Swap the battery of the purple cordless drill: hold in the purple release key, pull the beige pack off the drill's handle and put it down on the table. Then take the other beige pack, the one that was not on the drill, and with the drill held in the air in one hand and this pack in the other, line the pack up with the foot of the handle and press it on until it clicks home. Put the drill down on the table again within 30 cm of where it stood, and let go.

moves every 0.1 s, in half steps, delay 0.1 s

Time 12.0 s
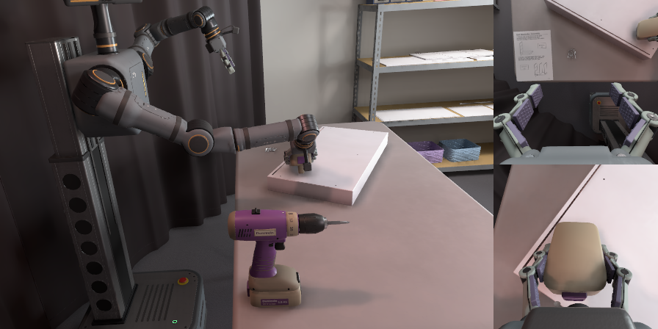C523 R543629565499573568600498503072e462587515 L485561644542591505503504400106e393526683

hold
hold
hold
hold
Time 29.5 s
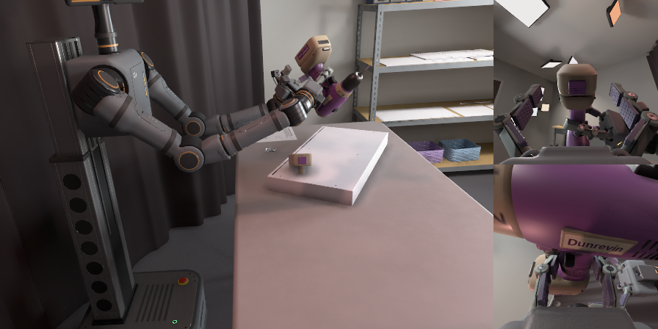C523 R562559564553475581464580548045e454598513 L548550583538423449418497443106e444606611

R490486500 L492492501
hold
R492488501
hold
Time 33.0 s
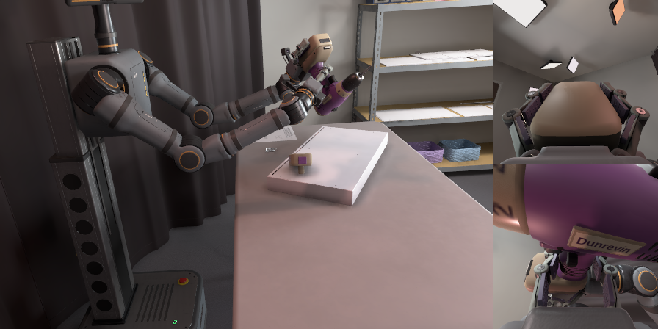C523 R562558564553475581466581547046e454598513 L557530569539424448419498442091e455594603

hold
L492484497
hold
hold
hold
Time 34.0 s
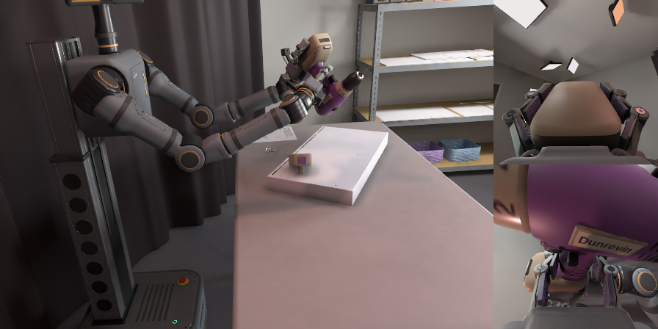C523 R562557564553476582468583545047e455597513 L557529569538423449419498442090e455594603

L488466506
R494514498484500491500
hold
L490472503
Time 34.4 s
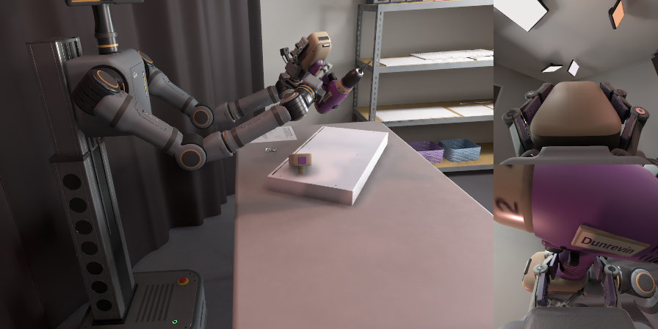C523 R562556564551477583470585542047e455597513 L556528570538421451419498441090e455594602

hold
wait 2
R496518495486500492500 L489472502
R496518495484500491500 L489470502
hold
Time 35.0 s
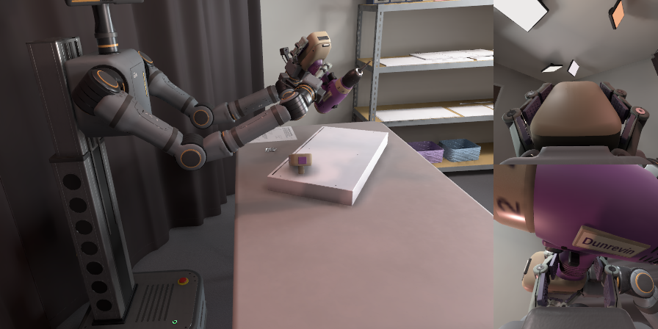C523 R562556565551477583470586542047e455597513 L556528570538422451419498441090e455594603

L490470503
R498520493
hold
hold
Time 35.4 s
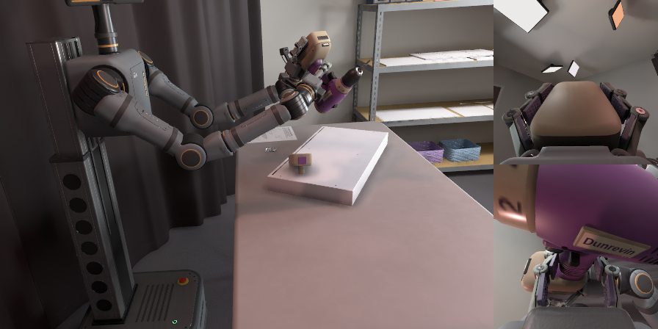C523 R562556565551478583471586541047e455596513 L556528571538421451419498441090e455595603

R498522493481500489500 L489470502
R497522490478500486500 L488468503
R497522490475500487500
hold
hold
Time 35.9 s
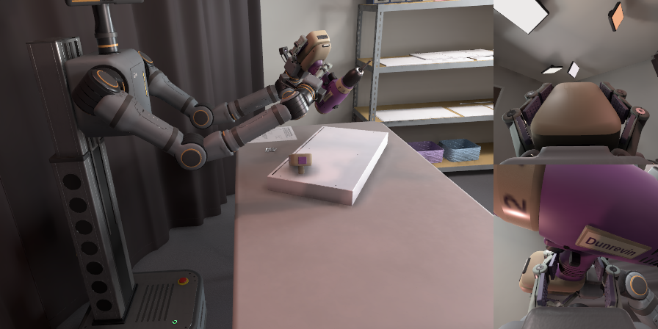C523 R563558564551480583474589537049e456596512 L555526571538422450419498442091e455595603

R492502504492498494500 L494484498
hold
hold
hold
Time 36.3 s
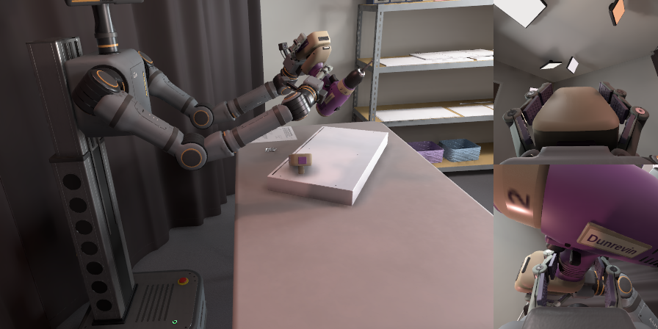C523 R563558563551482584475590535049e456596511 L555526571539424448419498442090e455595604

L493496500500500500500
hold
hold
hold
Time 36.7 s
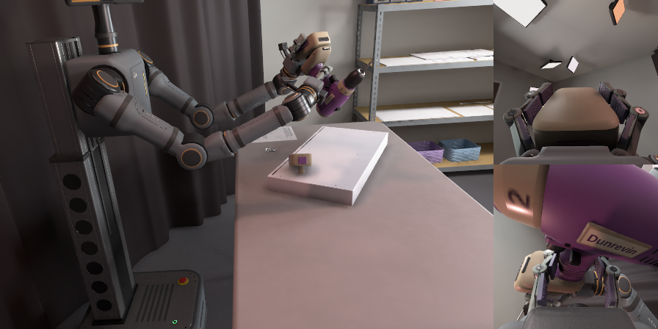C523 R562559563550482585475591534049e456596511 L555526572539425447419498442090e454595604

hold
L493496500500500500500
hold
hold
hold
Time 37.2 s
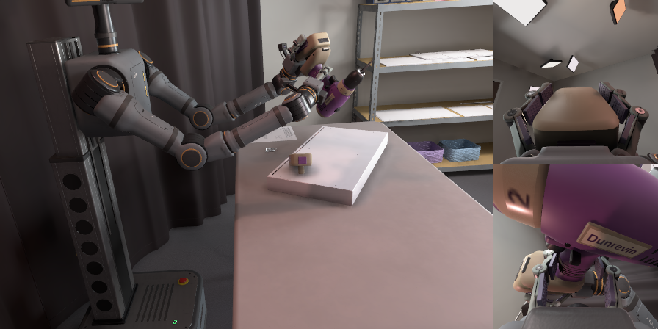C523 R562559564550483585475591533049e456596511 L555527572540425447419497442090e454596604

hold
L494492498498500499510
hold
hold
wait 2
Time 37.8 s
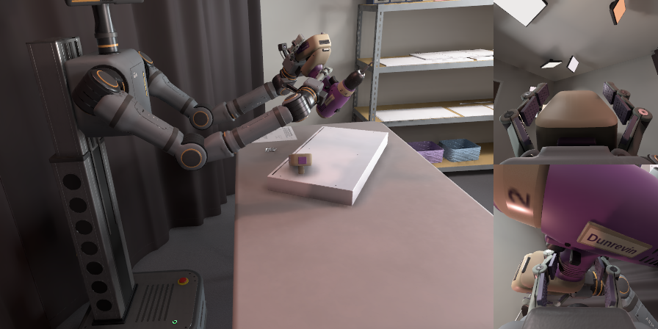C523 R562560563550483585475591533049e456596511 L555527572540425448419497442100e454596604

L496492495504500501500
L501492488512500504500
L505494484519500509500
L506502482522500514500
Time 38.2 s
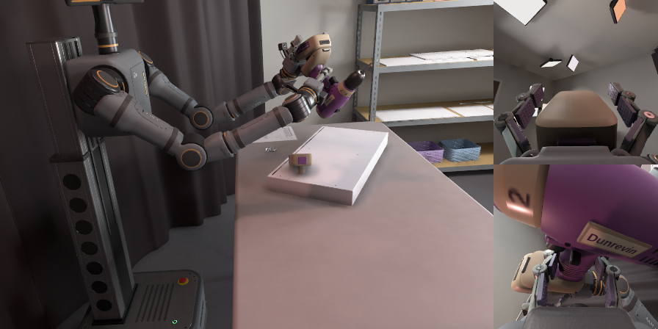C523 R563560563550483585475591534049e456596511 L555527571540426446418498442103e454596604

L506508482525500516500
L505512484526500519500
L504508488519500514500
L500504493511500508500
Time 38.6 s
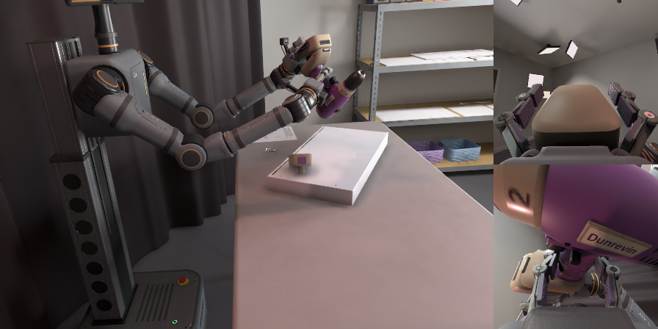C523 R563560563550482585475591534049e456596511 L557528569546438437418499442103e455595606

hold
hold
hold
L499502492512500507500
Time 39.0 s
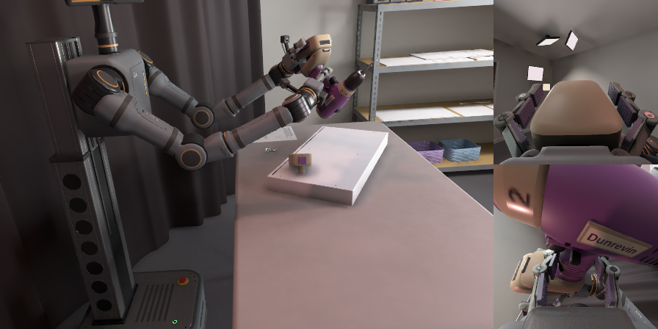C523 R563560563550483585475591533049e456596511 L557529568548443434419498442103e455595607

L501510488521500513500
L501510488521500513500
L500506493513500509500
hold
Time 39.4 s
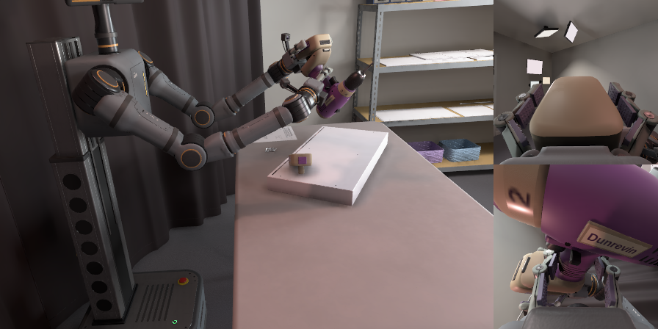C523 R563560563550482585475591534049e456596511 L558531567551451430419499442103e455595608

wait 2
L495494496
hold
L495494496500500500460
L495496496500500500460
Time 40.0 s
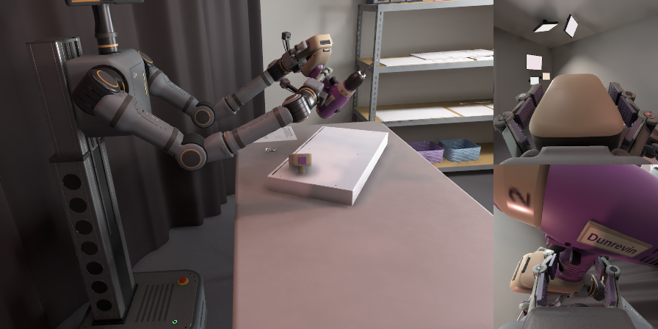C523 R563560563550483585474591534049e456596511 L558531567552453428418498442103e455595608

L497496498500500500460
hold
L497496498500500500460
L495494496500500500490
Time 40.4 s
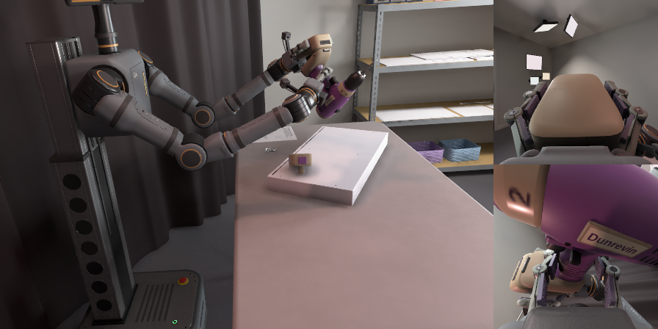C523 R563560563550483585474591534049e456596511 L558531567552453428418498442090e455595608

L495494496500500500490
L496494495498500499490
L498496496498500499490
L498496496498500499490
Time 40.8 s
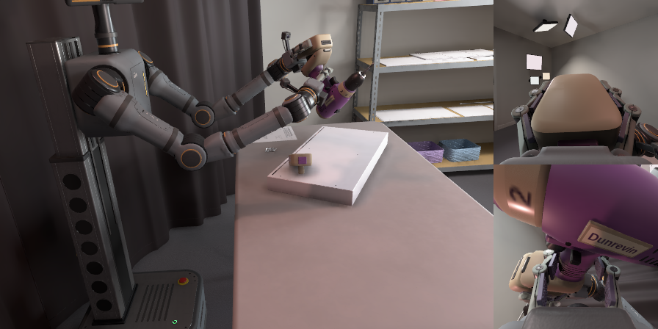C523 R563560563551483585474590534049e456596511 L558531567552454428419499442082e455595608

hold
hold
hold
hold
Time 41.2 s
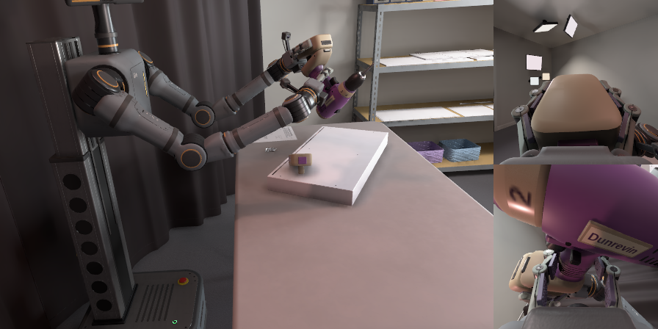C523 R563560563551483585474590534049e456596511 L558531567552453428418499442081e455595608

L490482507
L482470521500500500500
L464464546503502500500
L449476567510504497500
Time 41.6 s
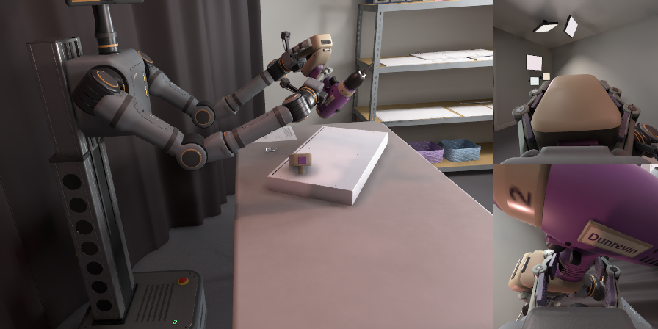C523 R563560563550483585475591533049e456596511 L557530568552453428418498442081e455595609

L439526577518508496460
L447552565520510497490
L464548538514508498490
L482522514508504499490
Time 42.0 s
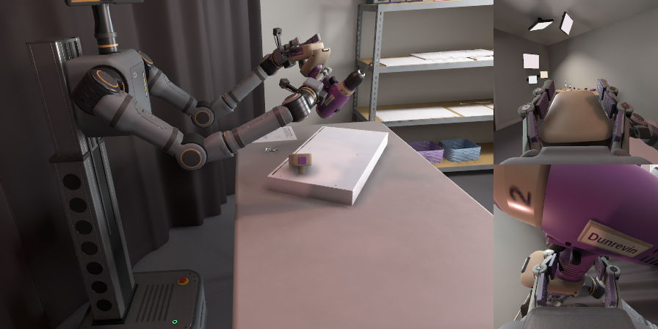C523 R562560564550483585475591532049e456596511 L550532579549458423417504445072e452598620

hold
hold
hold
L496498499500500500500
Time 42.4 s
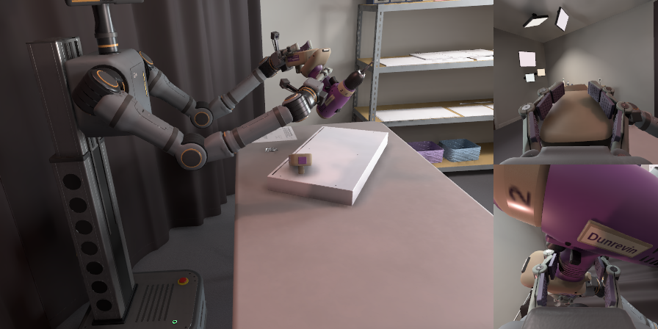C523 R562560563550484585475591532049e456596511 L548534581547460421416506446065e451599623

hold
hold
hold
R494490498498500499500 L494494498
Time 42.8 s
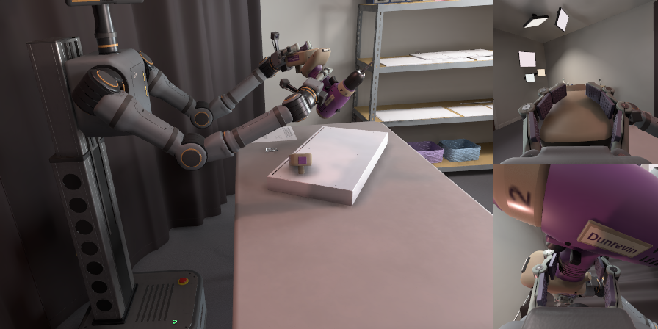C523 R562560564550484585475591532049e456596511 L548534581547460421416506446063e451599623

hold
hold
R494492501 L494496498
hold
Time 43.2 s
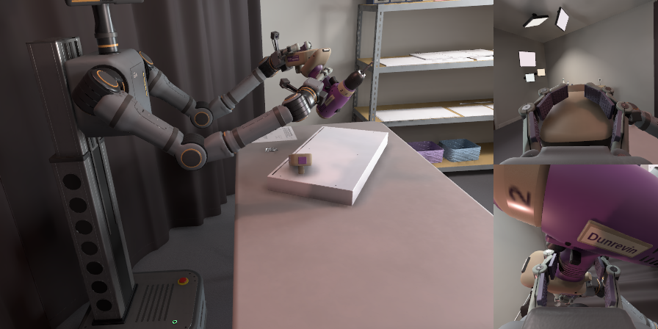C523 R562560563550484585475591532049e456596511 L548534581547460421416506446062e451599623

R494492501500500497500 L495496496
R494494501503500500500 L496494492506500502500
R493496500504500501500 L499492487512500507500
R493500500508500503500 L500492483519500511500
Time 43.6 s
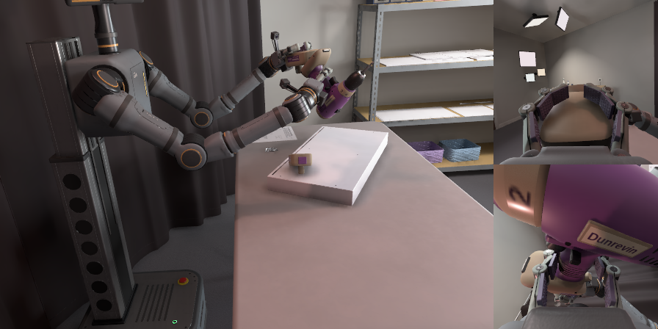C523 R563560563550483585475591533049e456596511 L548534581547461421416506446061e451599623

R492502497508498506500 L504490478524498515500
R492504497512498507500 L504492474529498518500
R492504497514498508500 L508490469532498521500
R492506497517498510500 L509492467536498522500
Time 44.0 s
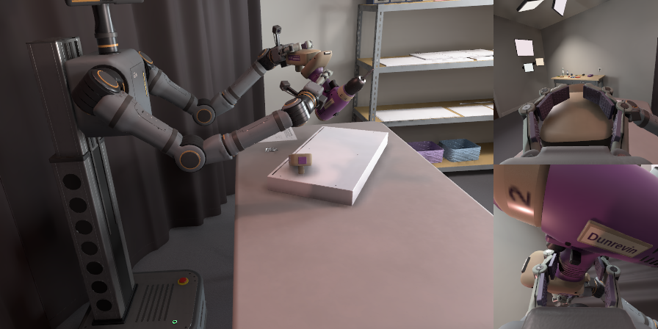C523 R562562563550480584471588538049e455597511 L549534578550474417416506447060e454596622

R492508497517498510500 L510494465538496523500
R491508499519498511500 L510496463539496524500
R490508497519498511500 L511498461541496525500
R490508497518500513500 L512498459543496526500
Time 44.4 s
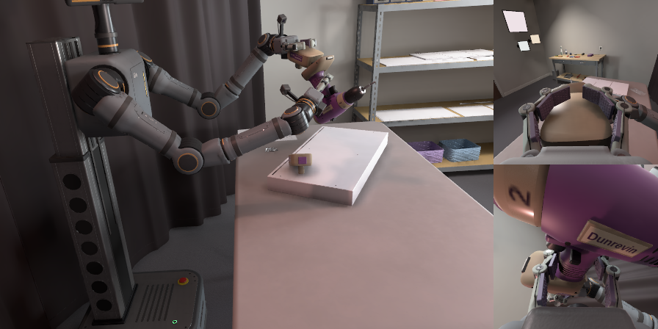C523 R562565562551474582465581547049e453599511 L552533572553498415416506447060e460588618

R492506497518500513500 L513500458543496526500
R492506497517498510500 L512502459541496525500
R492504497517498510500 L512504459539496524500
R491504499517498510500 L512504464536498522500
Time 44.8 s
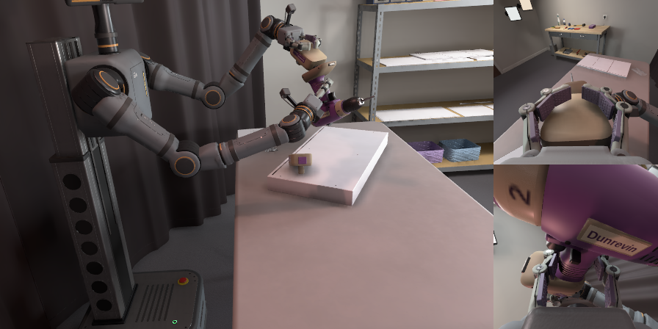C523 R562568562553468579459571557049e451602512 L555534566553526419416506446059e466576611

R491502499515498511500 L509504467535498520500
R490500500513498509500 L507504470531498518500
R493498500510500507500 L504504474528498516500
R493498500508500506500 L503504480523498512500
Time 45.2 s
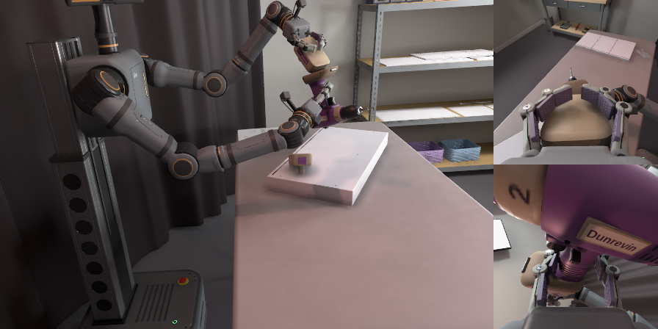C523 R561570561554464576453562563048e449603512 L558536560549548427416506447058e470564605

R494496501506500505500 L501502486517498510500
hold
L495496496
hold
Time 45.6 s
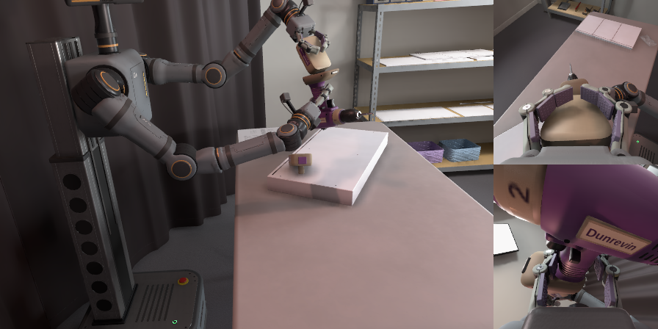C523 R561571561556462574451557566048e448604513 L559537557546559434416506447058e470556601

hold
L492490501
L489488505
L489482509
